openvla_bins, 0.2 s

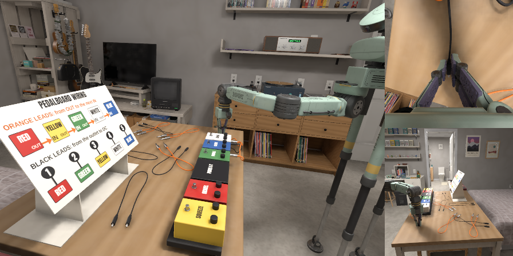R 171 26 1246, -5 94 33, -97 4 -25, 9. Base. Camera 1216, 5 -94 -33

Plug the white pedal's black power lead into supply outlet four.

139 117 117 128 123 126 0 128 128 128
